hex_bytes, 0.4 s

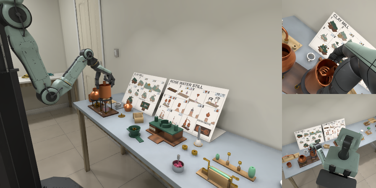R -273 270 1187, -1 100 -1, 77 1 64, 84, tips 20 5 149, 31 107 150, 8 108 150, -13 51 67. Base. Camera 486, 0 27 96, 100 1 0

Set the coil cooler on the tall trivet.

8007FF84580080080065F800800800800800800800800800800800800800800800
